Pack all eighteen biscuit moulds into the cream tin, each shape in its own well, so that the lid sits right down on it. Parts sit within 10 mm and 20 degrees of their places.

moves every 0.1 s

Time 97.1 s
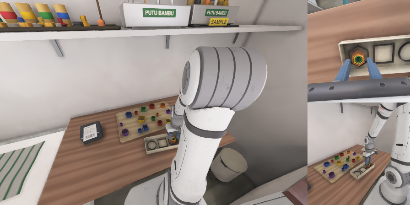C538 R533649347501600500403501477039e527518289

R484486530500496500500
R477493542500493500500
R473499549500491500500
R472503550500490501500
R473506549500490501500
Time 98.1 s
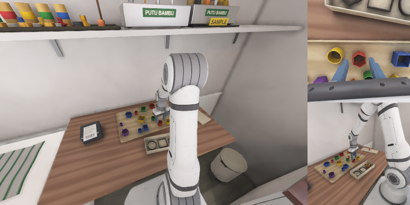C538 R513648382501600500412501452049e520526315

hold
hold
hold
R501500500
hold
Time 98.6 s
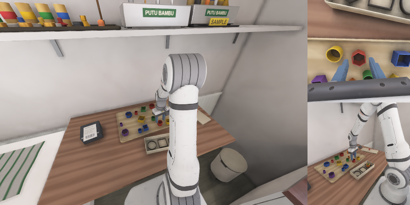C538 R513649382501600500413501451049e520527315

R501500500
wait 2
R500506500
R500512500500499500497
R500516500
R500514500
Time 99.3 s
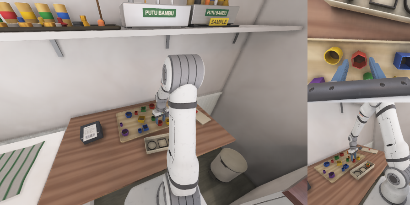C538 R513653382500600500413500450049e520528318

R500509499
R500503499501500500497
hold
R500500500500500500497
hold
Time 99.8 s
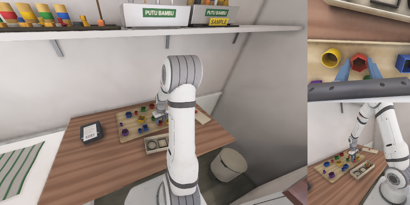C538 R513655382500600501413501450040e519529319

R501500500500500500497
hold
R500499500500500500497
hold
hold
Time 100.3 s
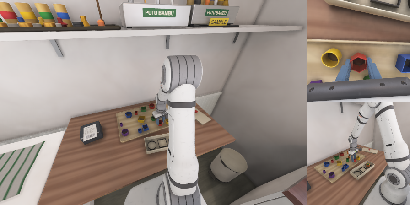C538 R513655382500600500413501450037e520529319

hold
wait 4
R499494500
R499487500
R500476499
R502469496
